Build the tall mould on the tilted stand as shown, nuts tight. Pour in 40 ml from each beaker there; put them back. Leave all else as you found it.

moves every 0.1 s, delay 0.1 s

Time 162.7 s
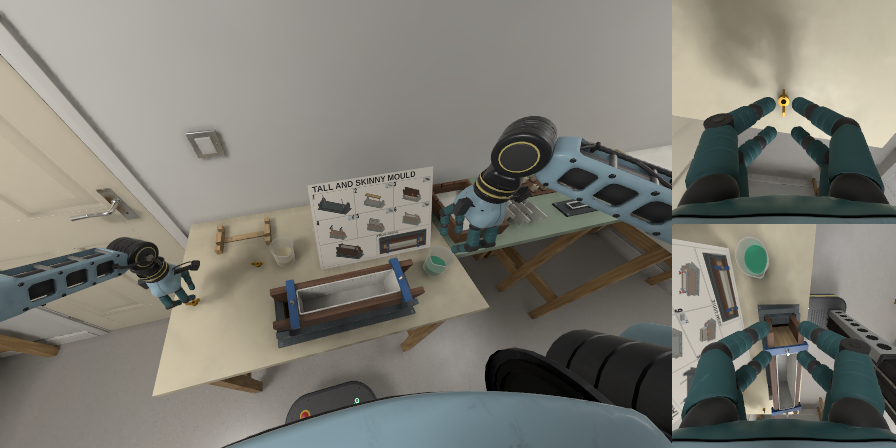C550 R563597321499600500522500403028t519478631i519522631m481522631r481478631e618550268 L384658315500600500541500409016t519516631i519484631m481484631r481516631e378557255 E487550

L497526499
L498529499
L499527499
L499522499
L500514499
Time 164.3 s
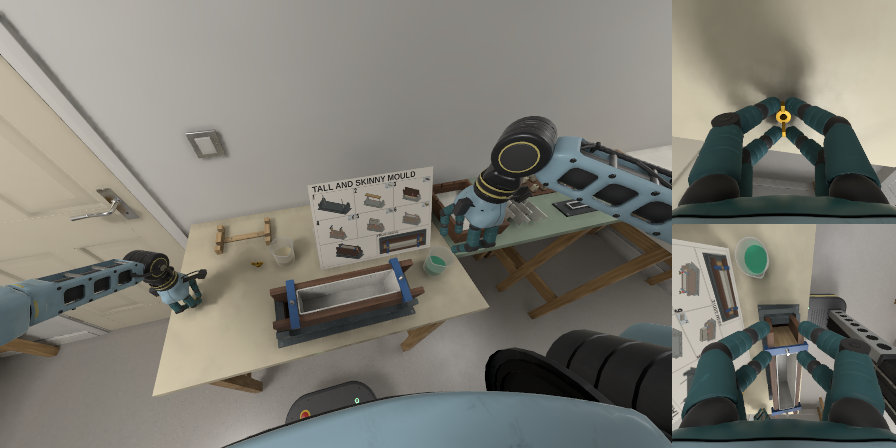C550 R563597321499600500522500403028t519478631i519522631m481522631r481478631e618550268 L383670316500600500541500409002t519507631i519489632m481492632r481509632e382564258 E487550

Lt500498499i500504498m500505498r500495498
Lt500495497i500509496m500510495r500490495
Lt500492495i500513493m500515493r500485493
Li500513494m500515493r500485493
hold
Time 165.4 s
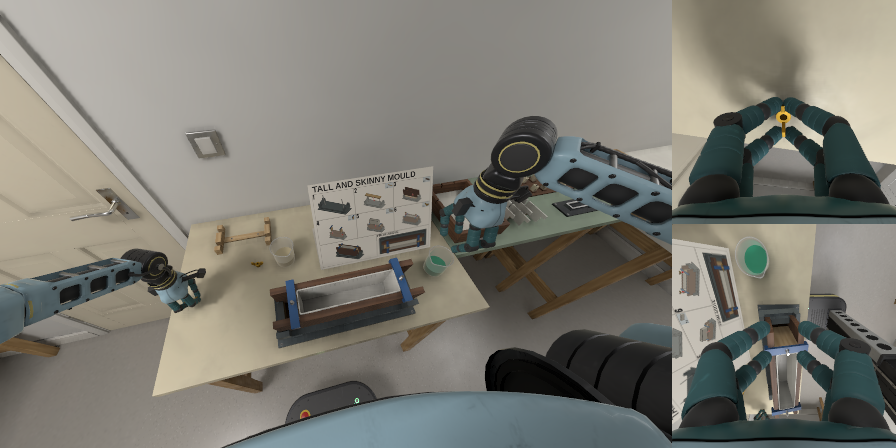C550 R563597321499600500522500403028t519478631i519522631m481522631r481478631e618550268 L383668315500600500541500409000t519506630i519491631m481492631r481508631e381563257 E487550

L500477499
L500483499
L500490499
hold
hold
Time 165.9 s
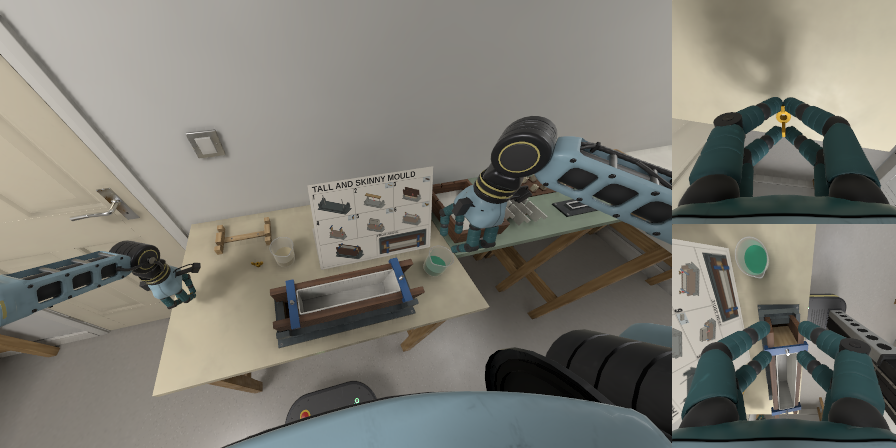C550 R563597321499600500522500403028t519478631i519522631m481522631r481478631e618550268 L383661316500600500541500409000t519506630i519491631m481492631r481508631e378559255 E487550

hold
B499500500
B490499500
B475496501
B461493501
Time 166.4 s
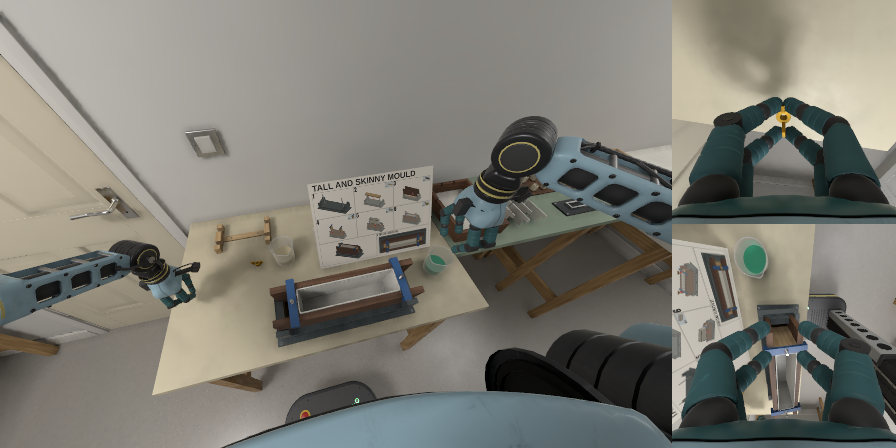C551 R563597320500600499522500403028t519478631i519522631m481522631r481478631e619550264 L384661314500600499541499409000t519506630i519491631m481492631r481508631e379558252 E487550

B456493501
L503495494 B460494501
B472496501
hold
hold
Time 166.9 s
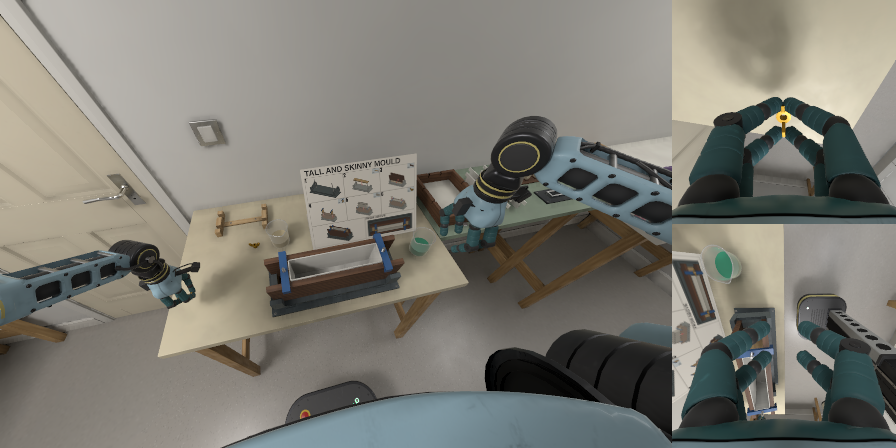C550 R562597323499600501522501403028t519478631i519522631m481522631r481478631e616550272 L383660317499600501541501409000t519506630i519491631m481492631r481508631e377559259 E487550

hold
hold
hold
hold
hold
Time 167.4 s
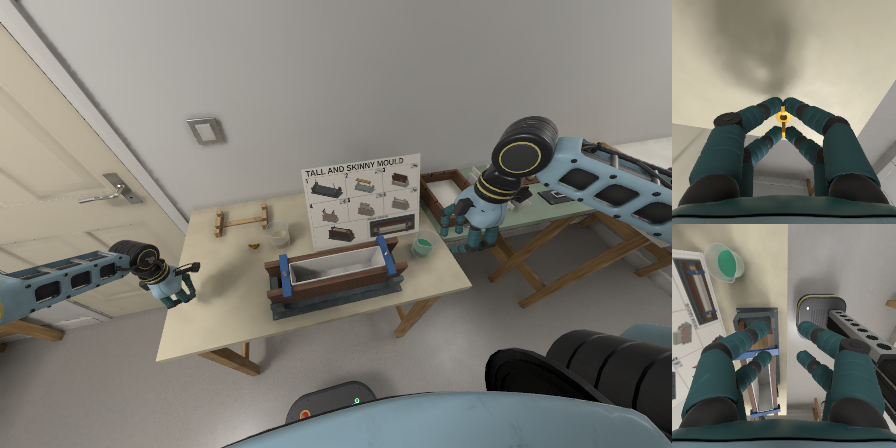C550 R563597321499600500522501403028t519478631i519522631m481522631r481478631e618550268 L384660315500600500541500409000t519506630i519491631m481492631r481508631e378558255 E487550

hold
hold
hold
hold
hold
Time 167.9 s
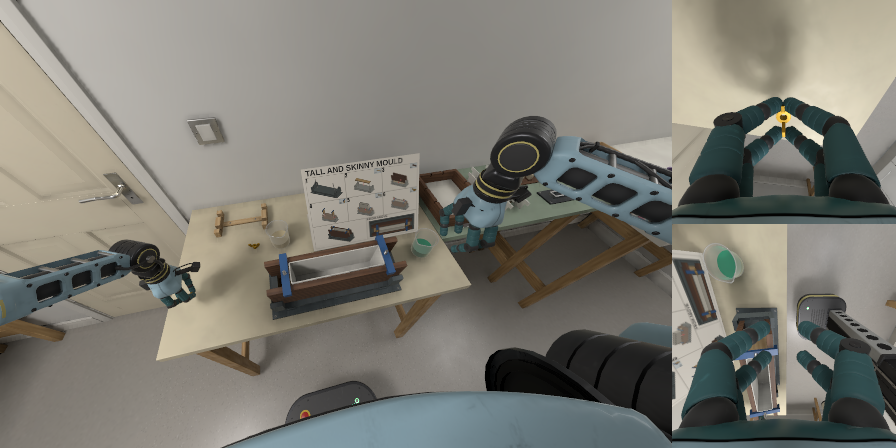C551 R563597321499600500522500403028t519478631i519522631m481522631r481478631e618550267 L384661315500600500541500409000t519506630i519491631m481492631r481508631e379559254 E487550

hold
hold
L500488500
L500475500
L500456499
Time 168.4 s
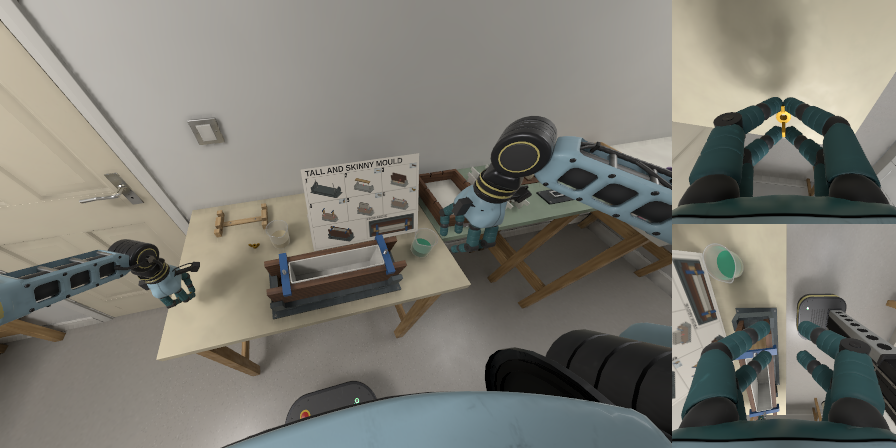C550 R563597321499600500522500403028t519478631i519522631m481522631r481478631e618550268 L383658316500600500541500409000t519506630i519491631m481492631r481508631e378557254 E487550

L501442498
L501431498
L501425499
L502423499499498500500
L505423499499493500500e495474483
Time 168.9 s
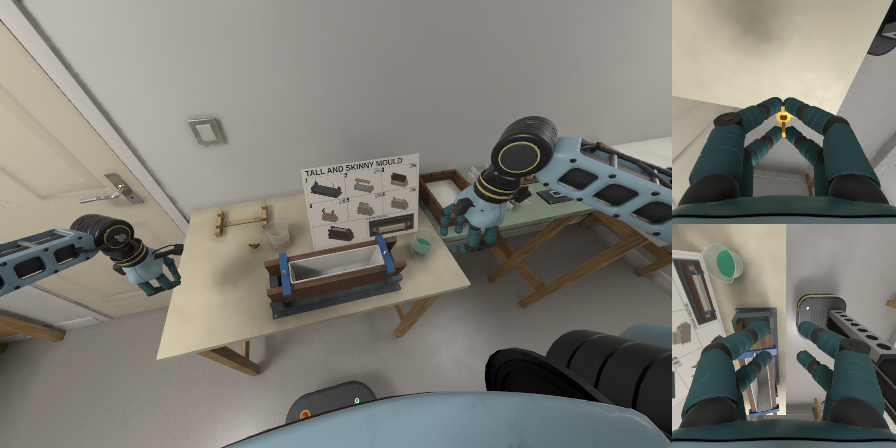C550 R563597321499600500522500403028t519478631i519522631m481522631r481478631e618550268 L384636316500600501541501409000t519506630i519491631m481492631r481507631e374550247 E487550

L514429499500479499500e497477487
L525437499501463499500t500493497m500515492e499479491
L536456498502448498500e501484497
L543474498502437498500
L547488497502432498500
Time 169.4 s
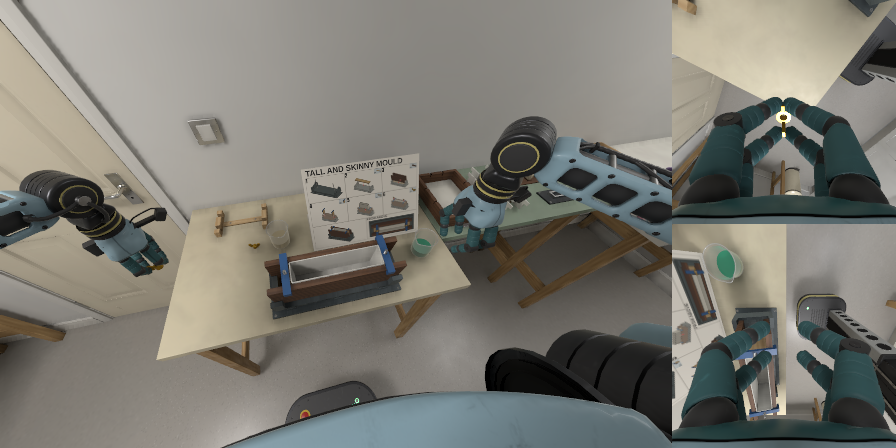C550 R563597321499600500522500403028t519478631i519522631m481522631r481478631e618550268 L393611316500600503578502438000t519506630i519491631m481493631r481508631e373540242 E487550

L548495498502429498500
L549498498503428497500
L549499497504428497500e508492517
L549499497504428496500e509491518
L549499497504428495500e510490519
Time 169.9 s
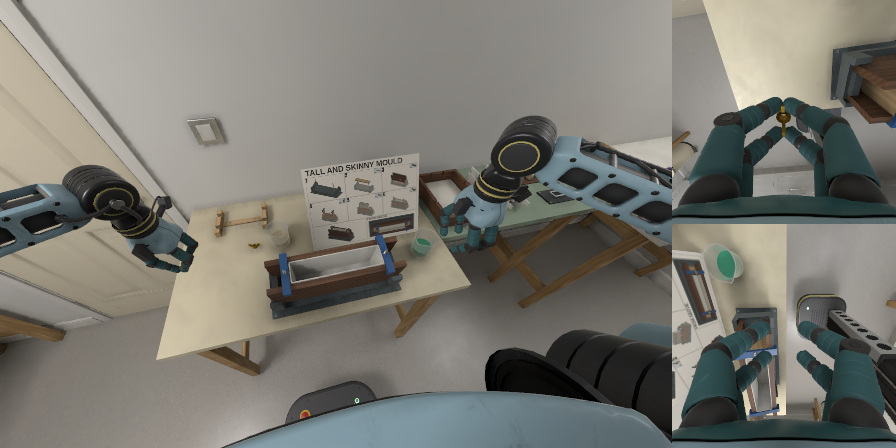C550 R563597321499600500522500403028t519478631i519522631m481522631r481478631e618550268 L412610315498600507596500528000t519506630i519491631m481493631r481508631e375538247 E487550

L548500497504427494500e512491521
L548500498505427493500e514492523
L548500498505428493500e515492524
L548499498505428492500e518492526
L548500497504428491500
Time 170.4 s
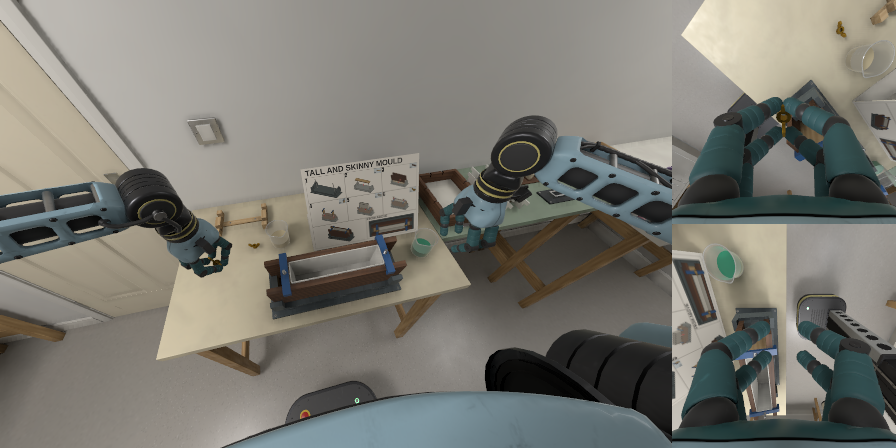C550 R563597321499600500522500403028t519478631i519522631m481522631r481478631e618550268 L430610315498599511532490594000t519506630i519491631m481493631r481508631e380534256 E487550

L548500497504428490500
L548500497505428489500
L548499497505428489500
L548499497505428489500e527494528
L547500498505430489500e530494528
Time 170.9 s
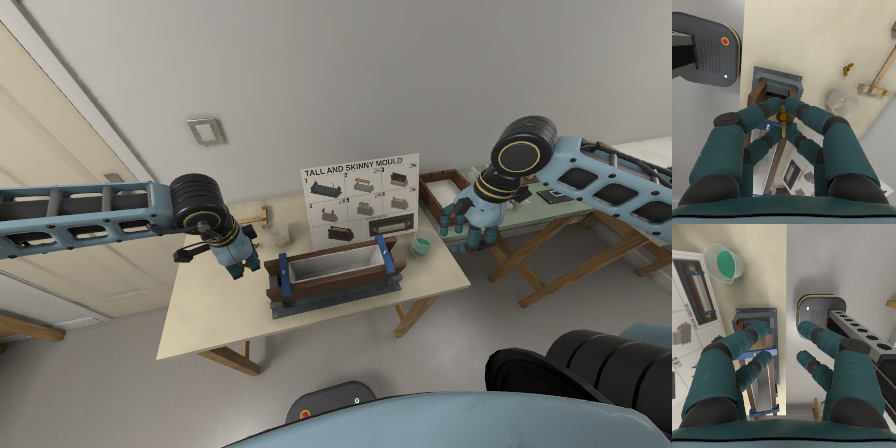C550 R563597321499600500522500403028t519478631i519522631m481522631r481478631e618550268 L449610315498599516440486579000t519506630i519491631m481493631r481508631e389532266 E487550

L544506499505434489500e532497528
L538512500504442490500
L526521502503459493500
L513526503
L504522502
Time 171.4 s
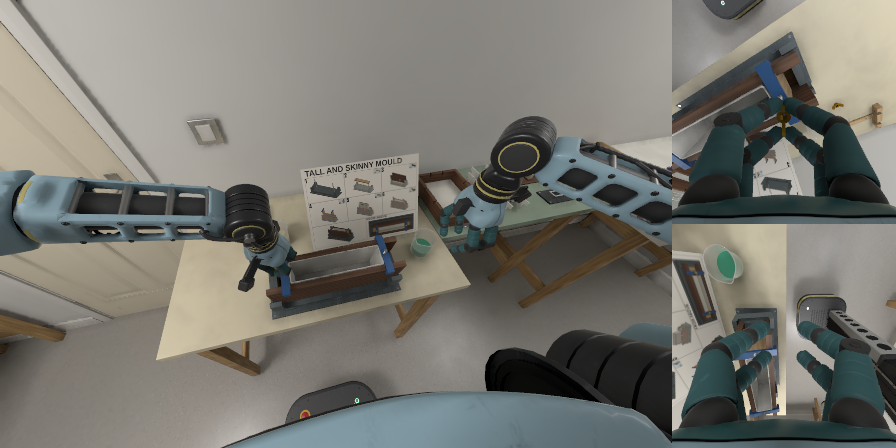C550 R563597321499600500522500403028t519478631i519522631m481522631r481478631e617550268 L462614315496598518403492523000t519506630i519491631m481493631r481508631e398532275 E487550

hold
hold
hold
hold
hold
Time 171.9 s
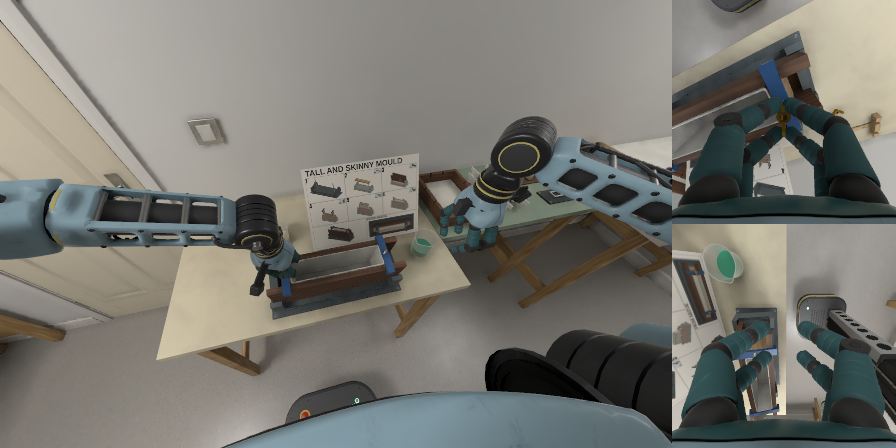C550 R563597321499600500522500403028t519478631i519522631m481522631r481478631e618550268 L463619316496598519402493518000t519506630i519491631m481493631r481508631e400535277 E487550

L500502499
L500504499
L499504499
L499503499
L499503499
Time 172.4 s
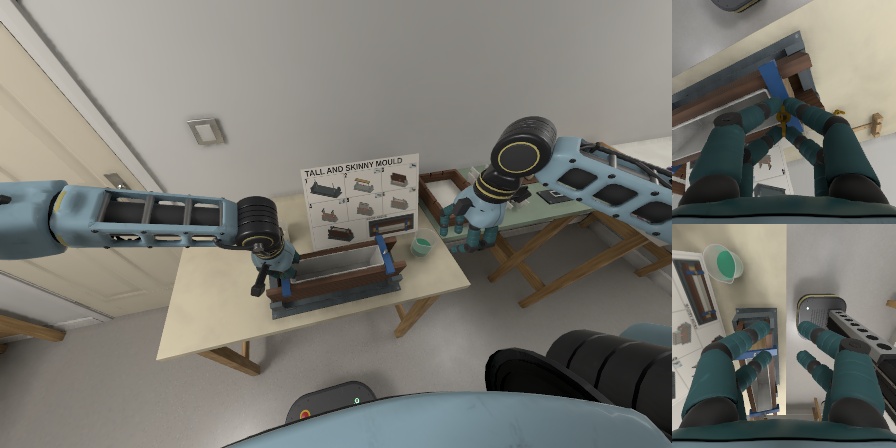C550 R563597321499600500522500403028t519478631i519522631m481522631r481478631e617550268 L463620316496598519402493518000t519506630i519491631m481493631r481508631e400536277 E487550

L499503499
L499503499
L499503500
L499504500
L499504500
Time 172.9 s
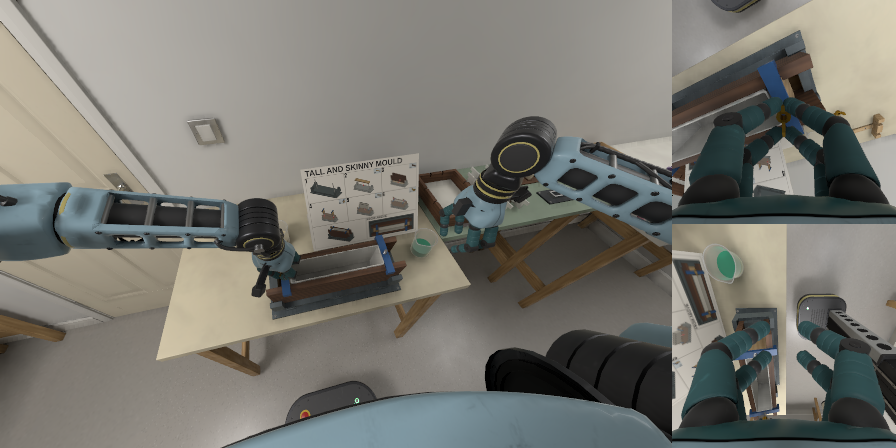C550 R563597321499600500522500403028t519478631i519522631m481522631r481478631e617550268 L463622316496598519402493518000t519506630i519491631m481493631r481508631e401537277 E487550

hold
hold
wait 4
L499500498
hold
hold
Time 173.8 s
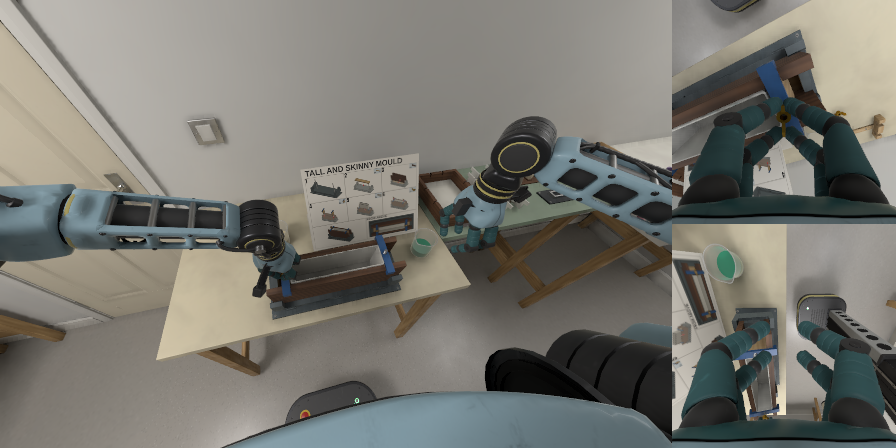C550 R563597321499600500522500403028t519478631i519522631m481522631r481478631e617550268 L463622317496598519402493518000t519506630i519491631m481493631r481508631e401537278 E487550

L498501498
L498502498
L498503499t500494498m500515493r500485493
L499504499
L499504499
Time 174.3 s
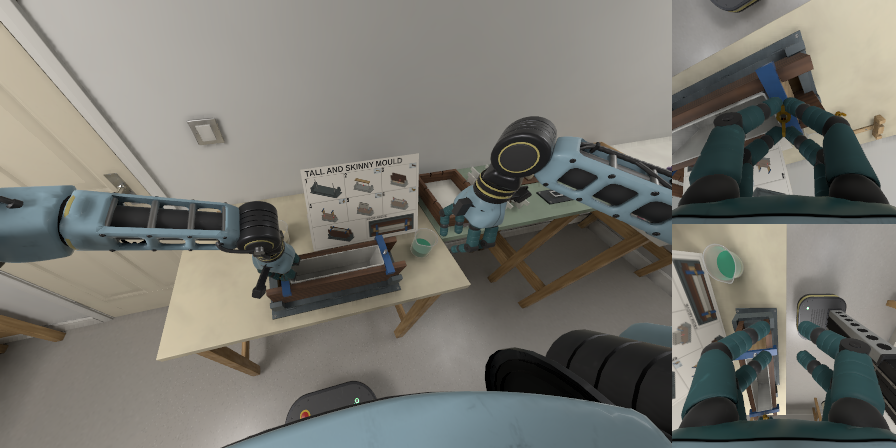C550 R563597321499600500522500403028t519478631i519522631m481522631r481478631e617550268 L462623316496598519402493518000t519507631i519491631m481493631r481508631e400538278 E487550

L499503499
L500502500
L501501501500503501500
L501501501499521505500
L501501501498542508500
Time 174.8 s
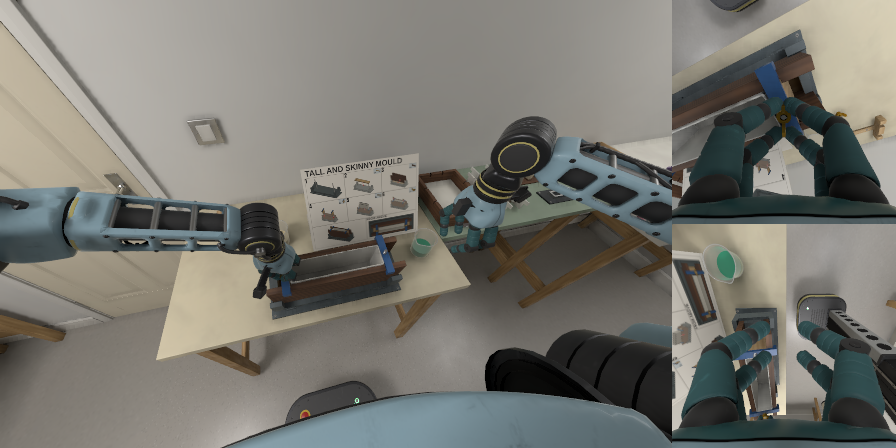C550 R563597321499600500522500403028t519478631i519522631m481522631r481478631e617550268 L462624317496598519402492520000t519507631i519491631m481493631r481508631e401538278 E487550

L501501501497560512500e505494502
L501501500497569513500
L501501500497572514500
L501501500497573514500e504493501
L500501500497574514500
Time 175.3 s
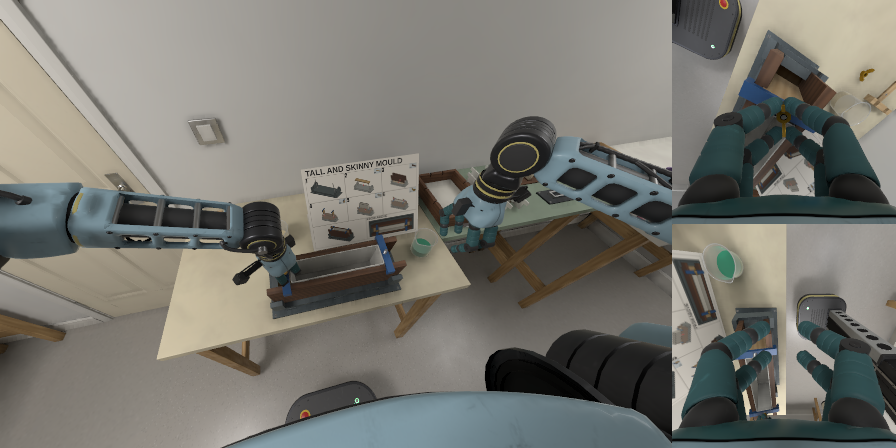C550 R563597322499600500522500403028t519478631i519522631m481522631r481478631e618550269 L463624317496598519439483577000t519507631i519491631m481493631r481508631e402536279 E487550

L500501500497574514500
L500501500497574514500
L500501500497573514500e505494501
L500501500497573514500
L500501500497574514500
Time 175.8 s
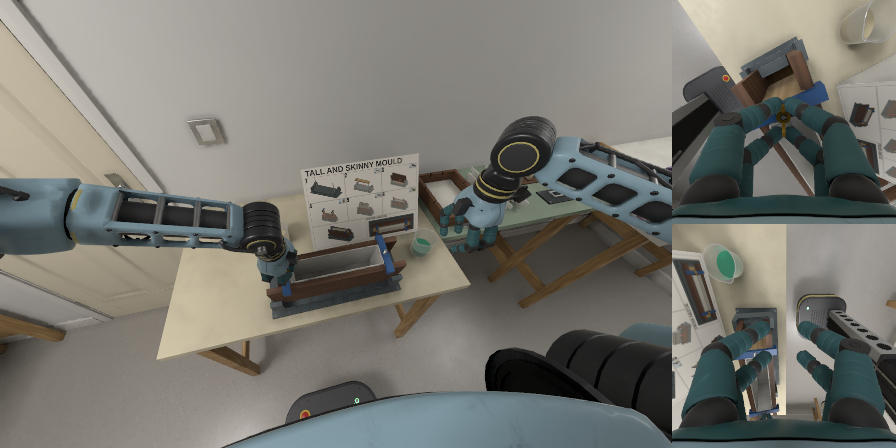C550 R563597322499600500522500403028t519478631i519522631m481522631r481478631e617550268 L463624317496598519533484593000t519507631i519491631m481493631r481507631e403534279 E487550

L500500500497574514500
L500500500497574514500e504495501
L500500500498574514500
L500500500498574514500
L500500500497574514500
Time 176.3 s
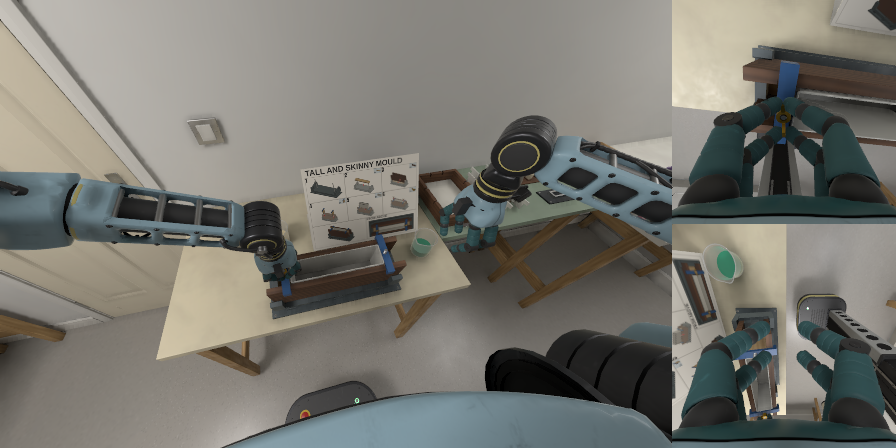C550 R563597322499600500522500403028t519478631i519522631m481522631r481478631e617550268 L463624317496598519599502515000t519506631i519491631m481493631r481507631e405532279 E487550

L500500500497574514500e505495501
L500500500497574514500
L500500500497574513500
L500500500497573513500
L500500501497573513500
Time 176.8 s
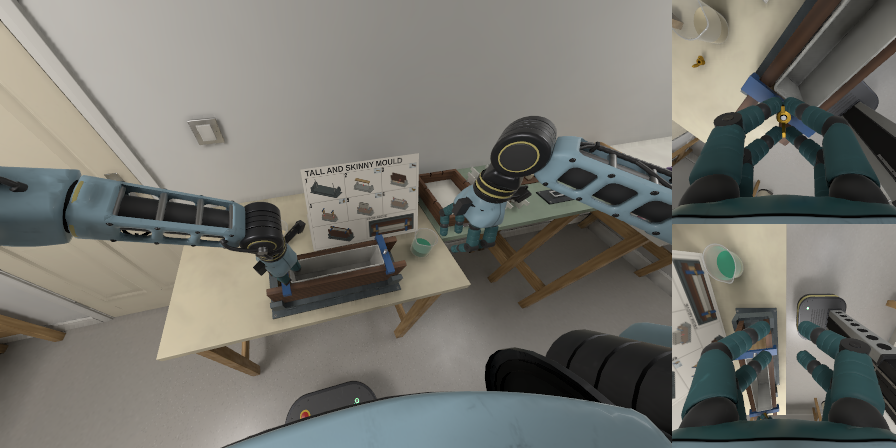C550 R563597322499600500522500403028t519478631i519522631m481522631r481478631e617550268 L463624317496598519573516433000t519507631i519491631m481493631r481508631e406531279 E487550

L500500501497573514500e503497501
L500500501497574514500
L500500501497574514500
L500500501497574513500
L500500500497574513500t500493496m500513493r500484492e503497500
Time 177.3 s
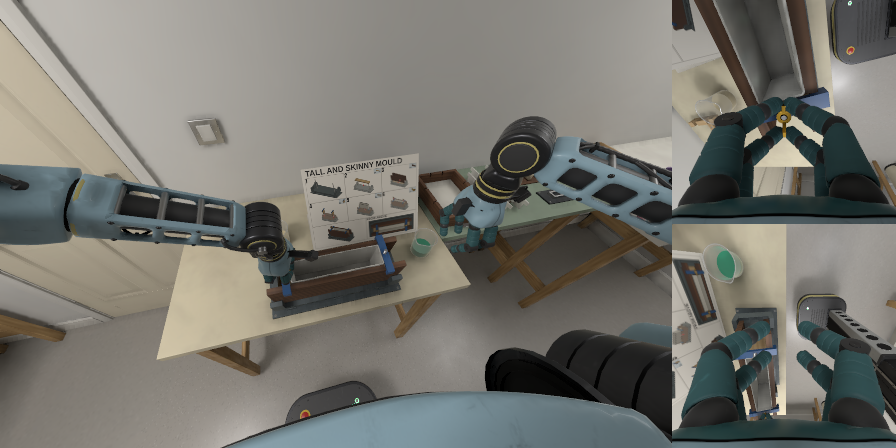C550 R563597322499600500522500403028t519478631i519522631m481522631r481478631e617550269 L463624317495598518483517403000t519507631i519492631m481493631r481508632e406530279 E487550

L500500500497570513500
L500500500498552510500
L500500500499531506500
hold
hold
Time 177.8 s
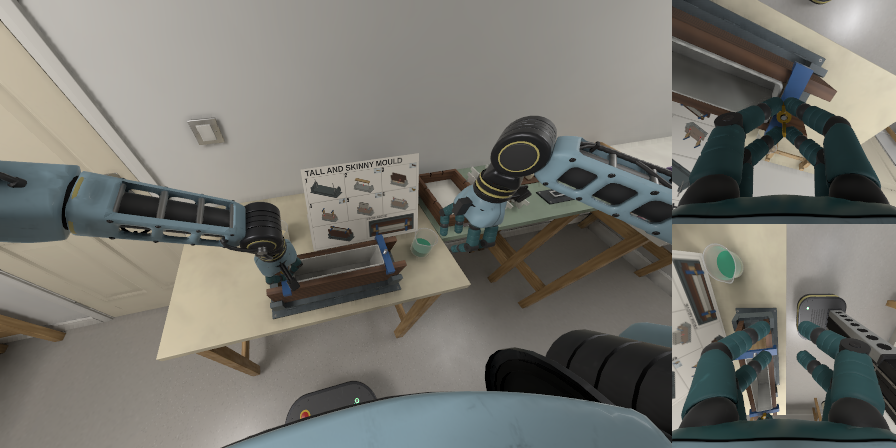C550 R563597322499600500522500403028t519478631i519522631m481522631r481478631e617550268 L463624317495598519417506445000t519507630i519492631m481493631r481508631e407529279 E487550

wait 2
Lt500494498i500509496m500510496r500488495
Lt500498500i500503499m500503499r500496499
Lt500501500i500499500m500499500r500501500
Lt500503500i500497500m500497500r500503500
Lt500505500i500495500m500495500r500505500
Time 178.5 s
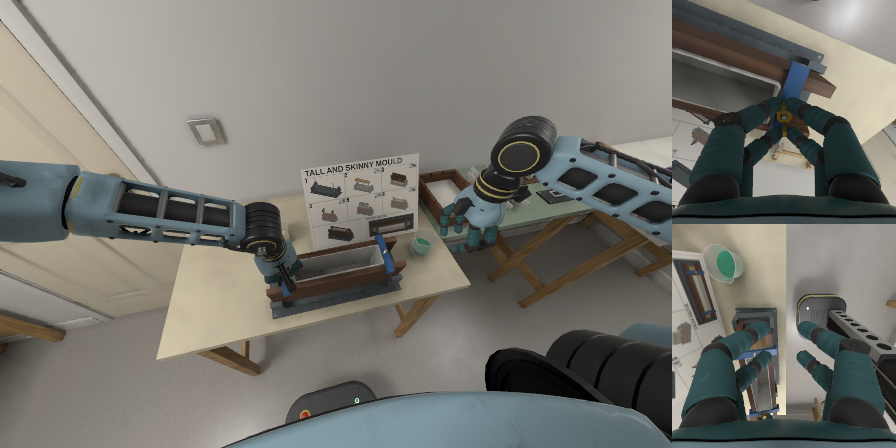C550 R563597322499600500522500403028t519478631i519522631m481522631r481478631e617550268 L463624317496598519414506449002t519509631i519491631m481492631r481510632e407529279 E487550

L500500500t500510500i500490500m500489500r500510499
Lt500509500i500493500m500491500r500510499
Lt500505500m500494500r500505499
hold
hold
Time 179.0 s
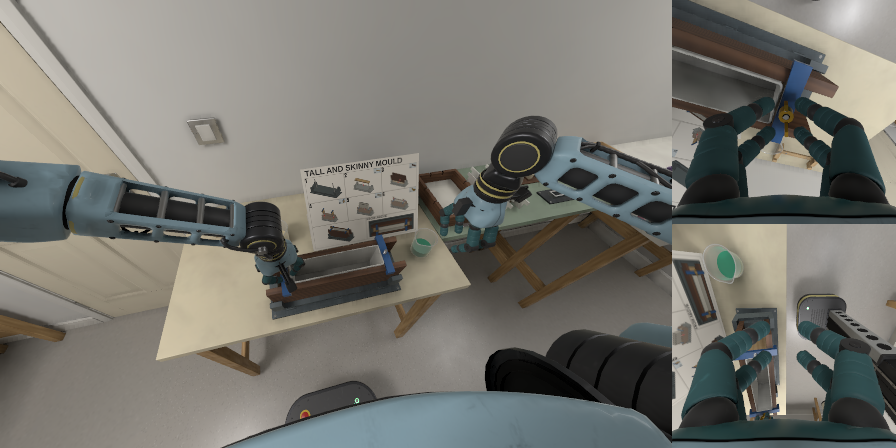C550 R563597321499600500522500403028t519478631i519522631m481522631r481478631e617550268 L463624317496598519414506449020t519518631i519482631m481482631r481519631e407529279 E487550

Lr500499500
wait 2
L500488496500497499500
L500477494501493499500
L496467490501483498500
L491465488501474499500
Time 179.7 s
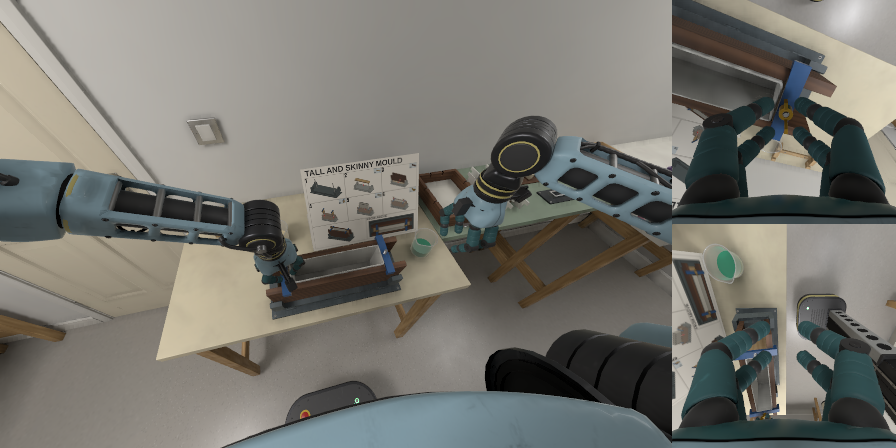C550 R563597321499600500522500403028t519478631i519522631m481522631r481478631e617550268 L463622316496598519415506447020t519518631i519482631m481482631r481518631e406527278 E487550

L485472487501464500500
L480482486501459501500e497483490
L477489487501455501500e499486492
L475492487501454502500
L474493487501454502500
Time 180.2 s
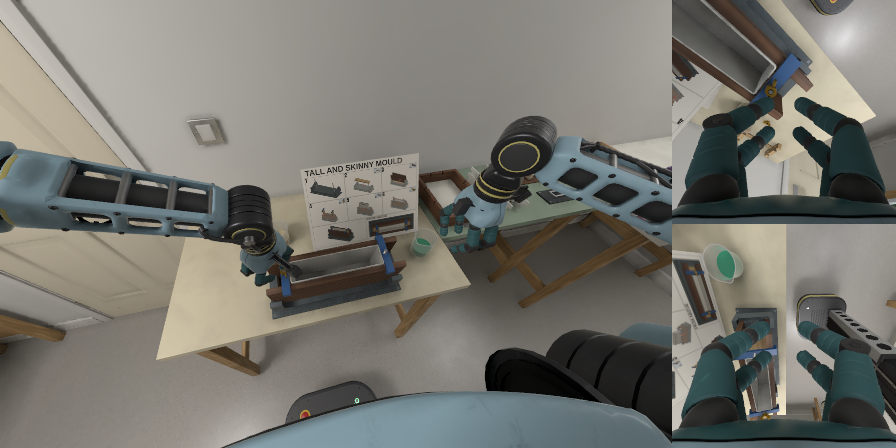C550 R563597321499600500522500403028t519478631i519522631m481522631r481478631e617550268 L457612312487598516452508413020t519518631i519482631m481482631r481518631e404520273 E487550

L474493487502454502500
L474494486502454502500
L474494487502454502500
L474494487502453502500e494493491
L474494487503453502500e492494490
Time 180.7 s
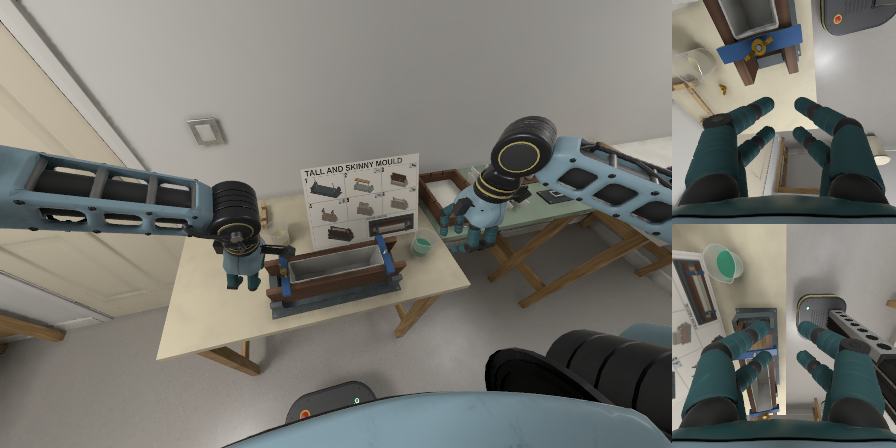C550 R563597321499600500522500403028t519478631i519522631m481522631r481478631e617550268 L447609307478597507511510401020t519518631i519482631m481482631r481518631e401517269 E487550

L474494487503454502500e485502490
L474494487503454502500e482506489
L473493487503454502500e477511487
L473494487504454502500e475512485
L473494487504454501500e474515484
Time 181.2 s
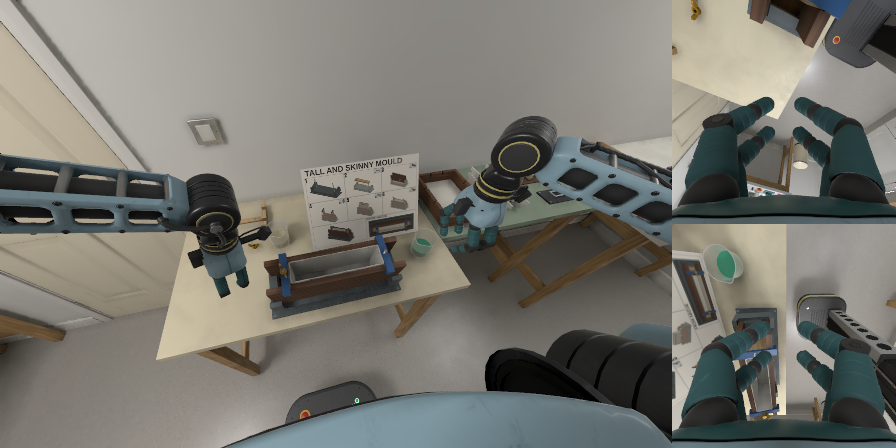C550 R563597321499600500522500403028t519478631i519522631m481522631r481478631e617550268 L437607302475597496566514427020t519518631i519482631m481482631r481518631e394519264 E487550

L473494487504454502500e474516482
L473494487504454502500e475514480
L474494486504454502500e474517477
L474494486505454501500e476515475
L474494486505454501500e477514473
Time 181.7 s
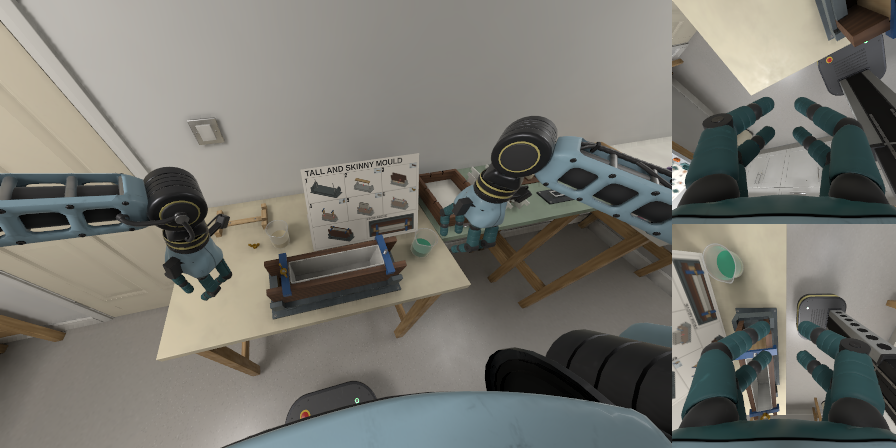C550 R563597321499600500522500403028t519478631i519522631m481522631r481478631e618550268 L427604298479597487596518480020t519518631i519482631m481482631r481518631e383525256 E487550

L473494487505454501500e477517471
L473494487506454502500e478517469
L473494486506455502500e480516467
L473494486506455502500
L474494486506455501500e483519464
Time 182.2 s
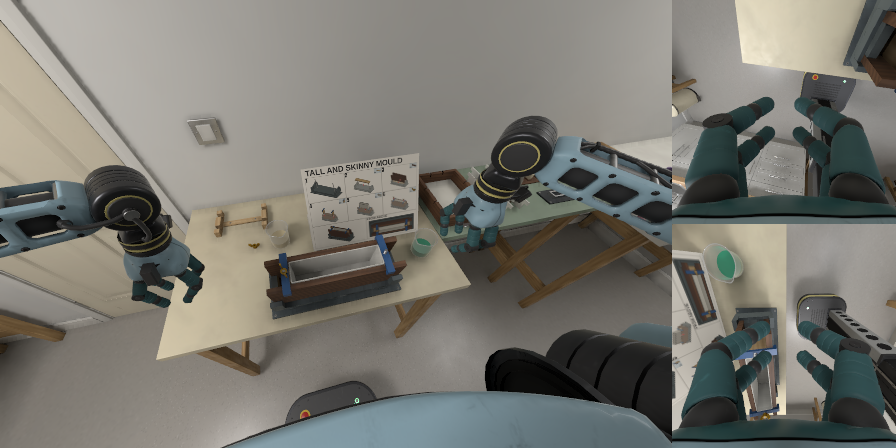C550 R563597321499600500522500403028t519478631i519522631m481522631r481478631e618550268 L417602293487598484590518541020t519518631i519482631m481482631r481518631e375531243 E487550

L474494486506454501500
L474493486507454501500
L474494486507454501500
L474494486507455501500
L474494486508455501500
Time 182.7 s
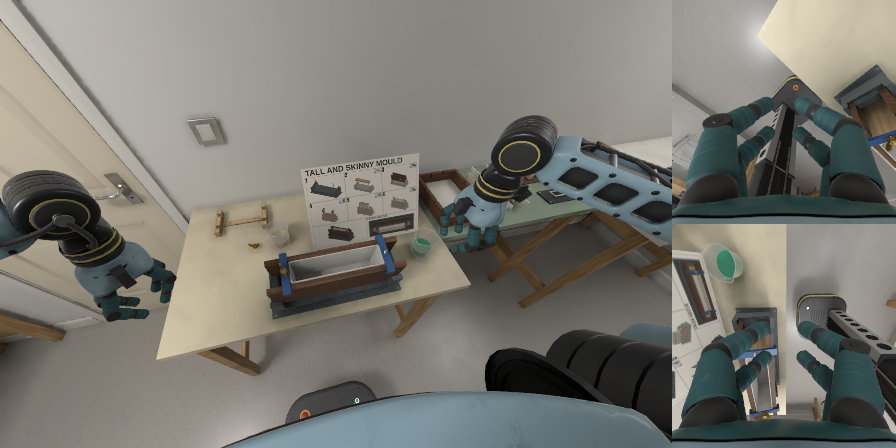C550 R563597322499600500522500403028t519478631i519522631m481522631r481478631e618550268 L408600289495599487554513583020t519518631i519482631m481482631r481518631e370537231 E487550

L474494486508455501500
L475494486508455501500
L477494487507459500500
L480495489506465500500
L487497492504477500500
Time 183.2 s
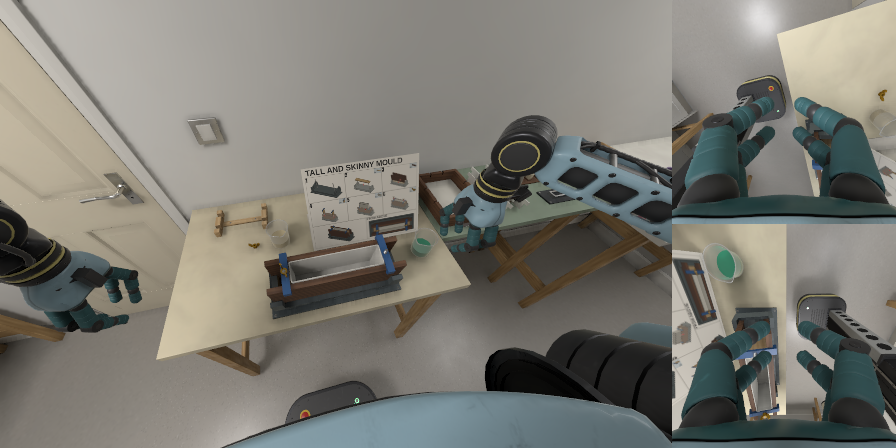C550 R563597322499600500522500403028t519478631i519522631m481522631r481478631e618550268 L397597284500600498492502600020t519518631i519482631m481482631r481518631e369548213 E487550

L493498495502487501500
hold
hold
hold
hold
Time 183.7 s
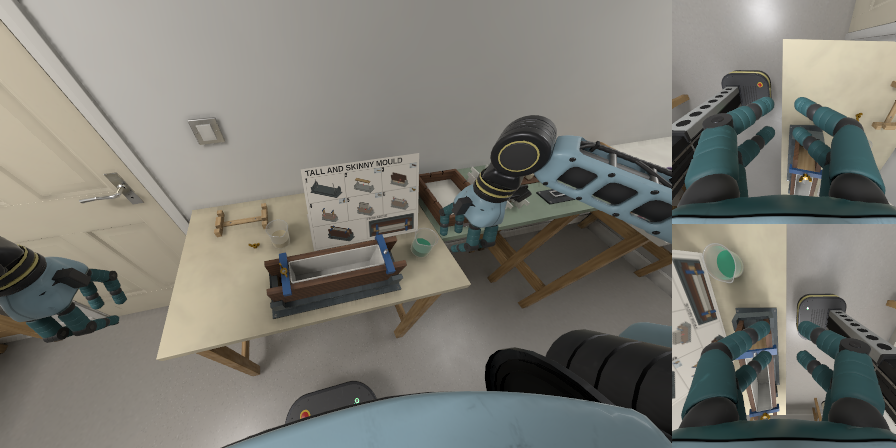C550 R563597322499600500522500403028t519478631i519522631m481522631r481478631e618550269 L395597283500600500477500597020t519518631i519482631m481482631r481518631e369550211 E487550

hold
hold
L501500499
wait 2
B503501504
B512505515
B524511531
B536516545
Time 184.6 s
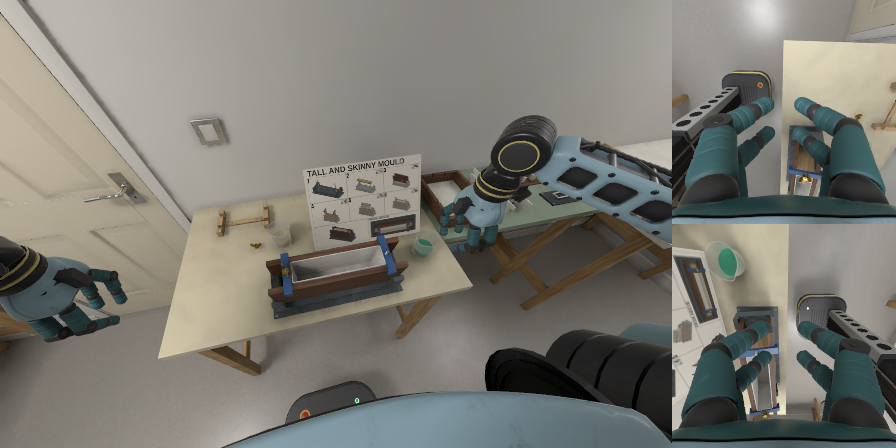C550 R562597322499600501522501403028t519478631i519522631m481522631r481478631e616550270 L394596283499600500477499597020t519518631i519482631m481482631r481518631e368550212 E487550

L494503505 B545520556
B550523563
B550524565
B547522561
B540519552
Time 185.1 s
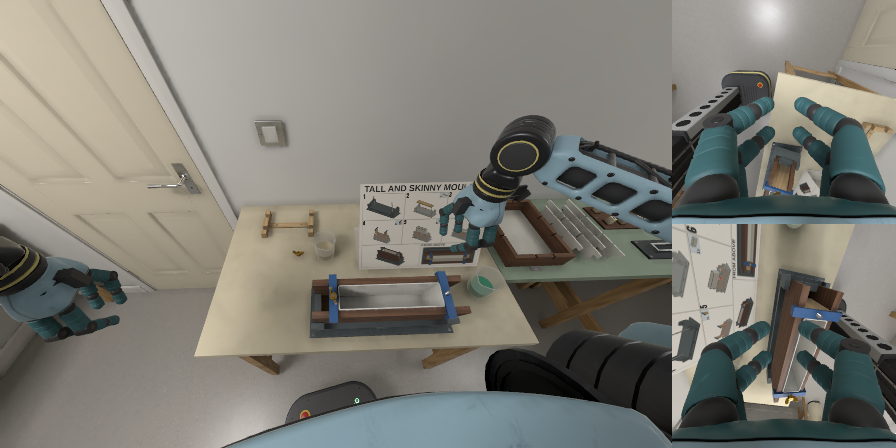C551 R563597321499600500522500403028t519478631i519522631m481522631r481478631e618550267 L395597282500600500477500597020t519518631i519482631m481482631r481518631e369550209 E487550

B531514539
B519508524
hold
hold
hold
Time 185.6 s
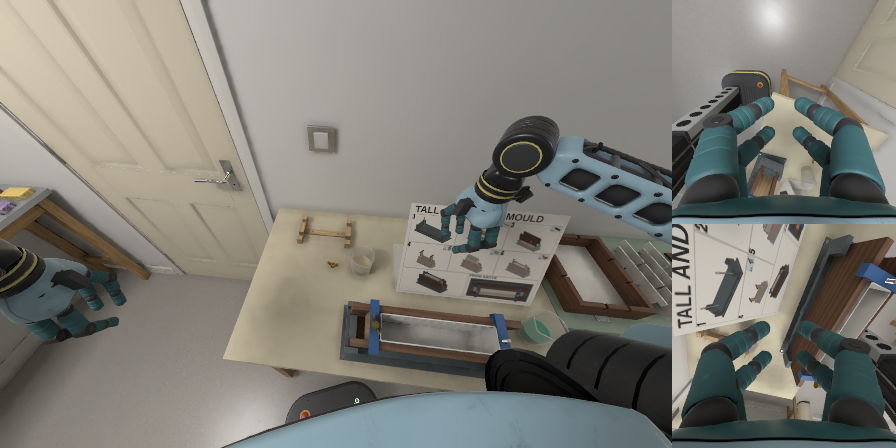C551 R563597321500600500522500403028t519478631i519522631m481522631r481478631e620550266 L396597282500600500477500597020t519518631i519482631m481482631r481518631e371550209 E487550

hold
hold
hold
hold
hold
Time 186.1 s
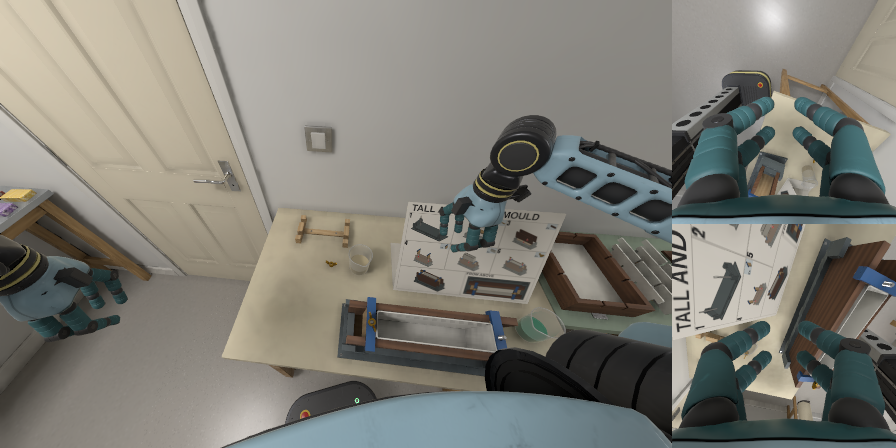C550 R563597322499600500522500403028t519478631i519522631m481522631r481478631e618550268 L395597283500600500477500597020t519518631i519482631m481482631r481518631e369550211 E487550

hold
hold
hold
hold
R488500504500502500500t500504500i500496500m500498501r500503501
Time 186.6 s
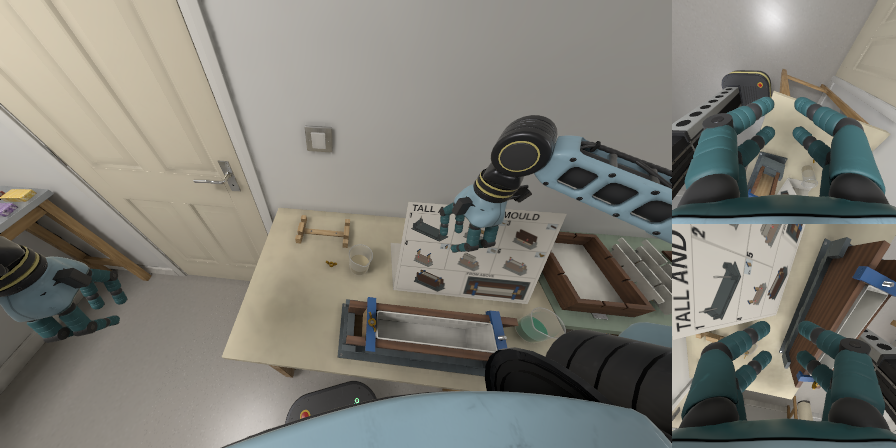C550 R563597322499600500522500403028t519478631i519522631m481522631r481478631e617550269 L395597283500600500477500597020t519518631i519482631m481482631r481518631e369550211 E487550

R475499509500505500500t500506500i500495500m500496501r500504501
R457499516500508500500t500505500i500495500r500505500
R442499522500511500500i500496500m500495500r500504500
R430500526500513500500t500504498i500494498m500494498r500506498
R422500529500515500500t500500499i500499500m500497500r500502500e446468565
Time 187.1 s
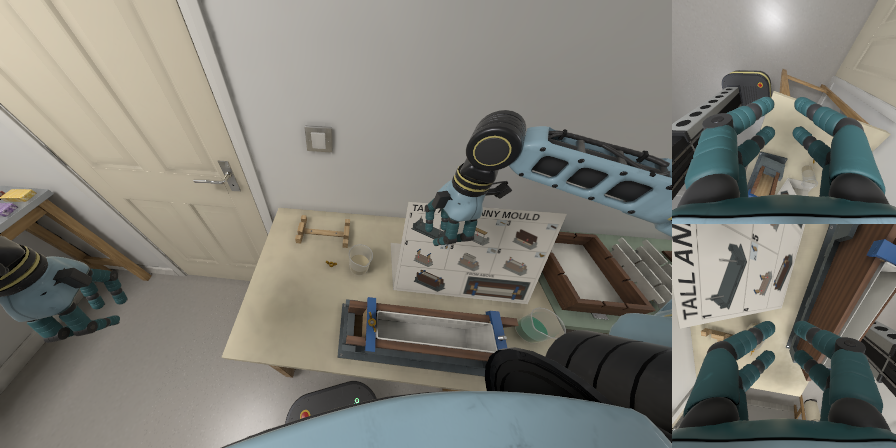C550 R552597326500600500516500401017t519484631i519517631m481519631r481482631e613544280 L395597283500600500477500597020t519518631i519482631m481482631r481518631e369550211 E487550

R419500529501515501500m500499500e438472561
R418499530501515501500t500498501i500501501e432477555
R418499529501516501500e428483548
R418500530501516501500e423490542
R419504529501516501500e421497535
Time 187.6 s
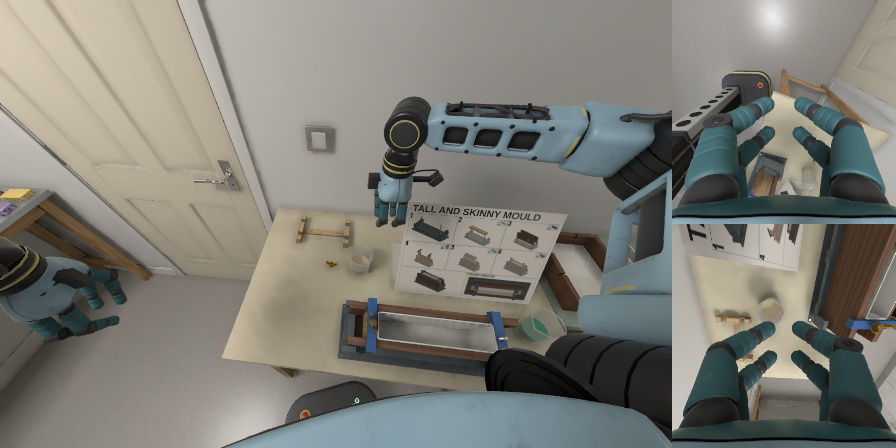C550 R523597338501600499496499400016t519484631i519516631m481516631r481484631e590533303 L395597282500600500477500597020t519518631i519482631m481482631r481518631e369550210 E487550

R423513528502514501500e422505528
R438533522502511501500e435517521
R456554516502508502500e451526515
R476571509e467534511
R490581504e479537507
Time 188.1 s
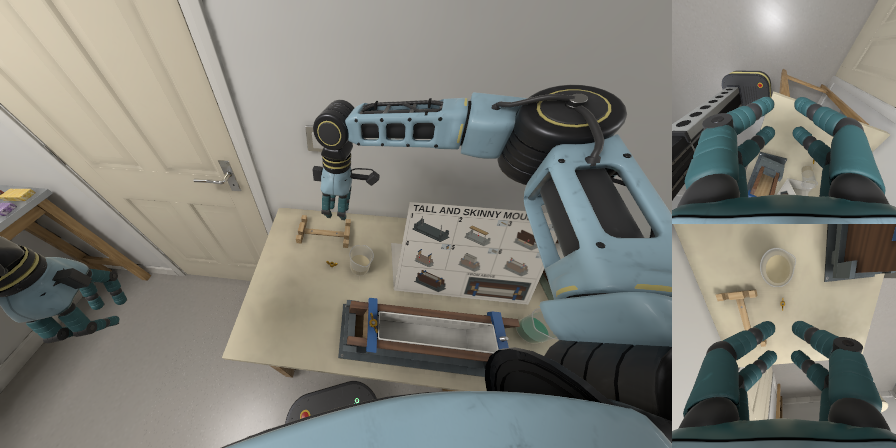C550 R496605348501600499479499402016t519484631i519516631m481516631r481484631e563536314 L395597282500600500477500597020t519518631i519482631m481482631r481518631e370550210 E487550

R498585501
R501587499
R502585499
R502581498e481545498
R502570499e481539496
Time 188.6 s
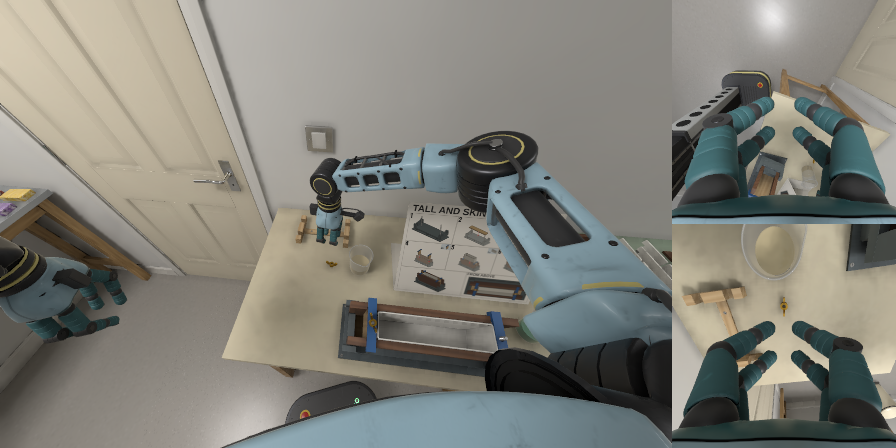C550 R492640349500600499477499403016t519484631i519516631m481516631r481484631e553555316 L395597282500600500477500597020t519518631i519482631m481482631r481518631e370550210 E487550

R502556499
R503535499
R503519499501500500500
hold
hold
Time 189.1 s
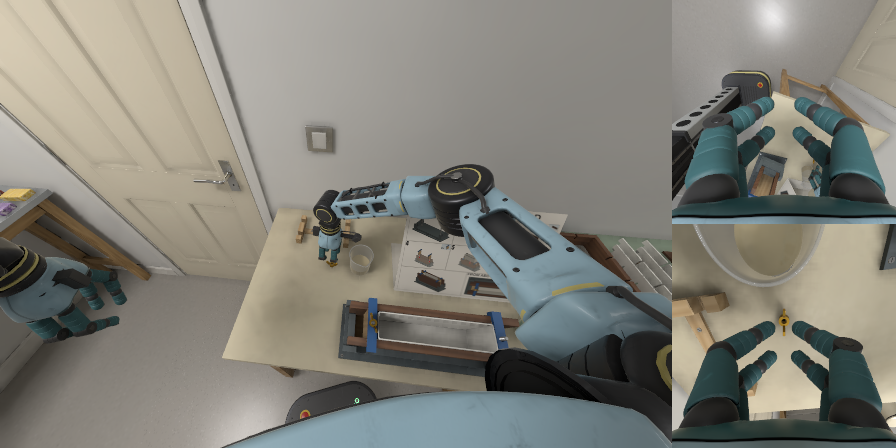C550 R493657349500600499477499403016t519484631i519516631m481516631r481484631e549563315 L395597282500600500477500597020t519518631i519482631m481482631r481518631e370550210 E487550

hold
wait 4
R502499500
hold
hold
R502499499
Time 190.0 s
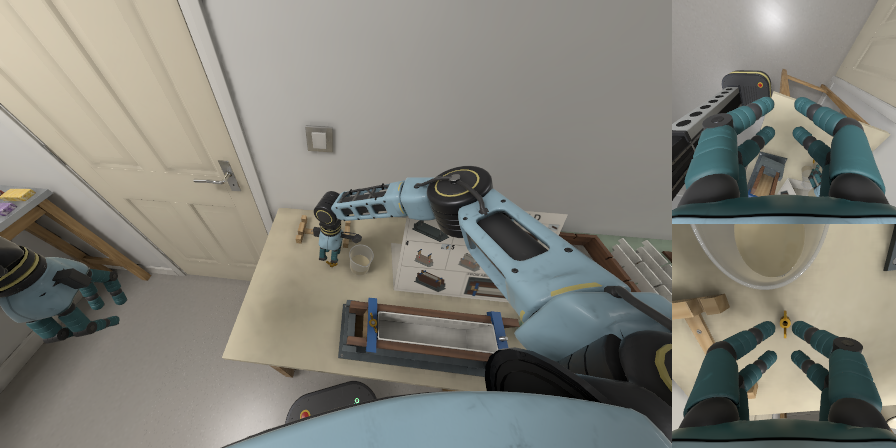C550 R493658350500600500477500403016t519484631i519516631m481516631r481484631e549564315 L395597282500600500477500597020t519518631i519482631m481482631r481518631e370550210 E487550

hold
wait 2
R501509498
R502518498
R501526497
R501528498
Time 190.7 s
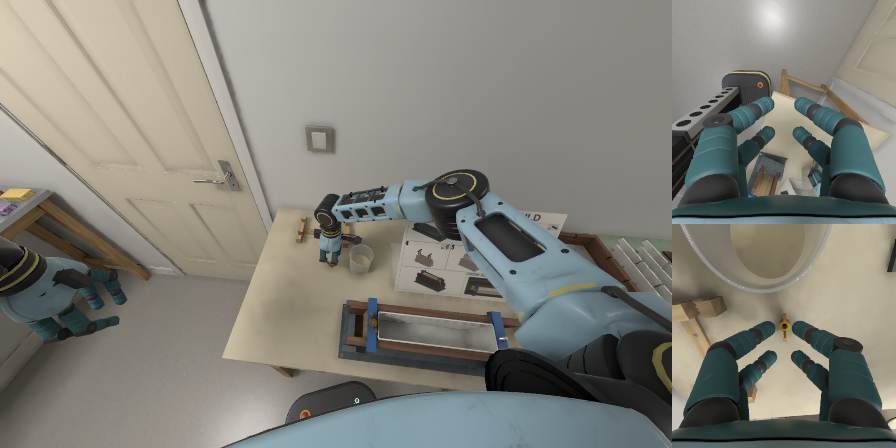C550 R493661349500600500476500403016t519484631i519516631m481516631r481484631e548565314 L395597282500600500477500597020t519518631i519482631m481482631r481518631e370550210 E487550

R501526498
R502522498
R501514498
hold
hold
